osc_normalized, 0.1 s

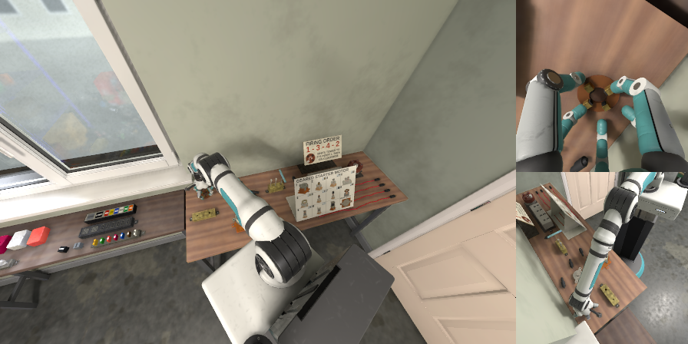R 729 -18 25, 0 0 -100, 58 -82 0, 76, tips 0 -53 147, 34 -11 148, 25 34 146, -25 35 147, -33 -11 147. Base. Camera 3 137 1008, 49 -42 -77, -65 -76 0

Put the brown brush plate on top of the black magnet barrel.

[-0.016, -0.002, 0.084, 0.000, 0.001, -0.011, 0.03, 0.000, 0.000, 0.000, 0.000, 0.000, 0.000, 0.000, 0.000, 0.000, 0.000, 0.000, 0.000, 0.000, 0.000, 0.000, 0.000, 0.000, 0.000]
